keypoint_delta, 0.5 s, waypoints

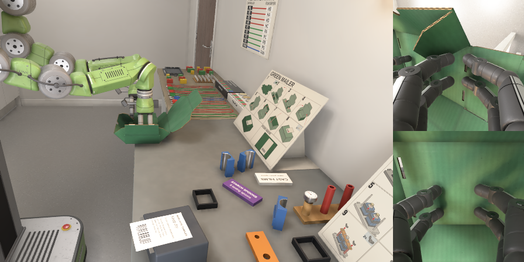R -178 485 1034, 1 100 1, -18 0 98, 43, tips 18 -30 147, 18 29 146, -18 31 147, -18 -30 147. L -239 475 1148, 10 84 -53, -14 54 83, 10, tips 19 13 147, 18 -13 147, -18 -13 147, -18 13 147. Base. Camera 1353, 3 41 91, 100 -7 0

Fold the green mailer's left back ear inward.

R499509500499500490497500507t500500500i500508502m500501500r500502500 L529507602523494491532484489t500500500i500501500m500501500r500500500 B500500500
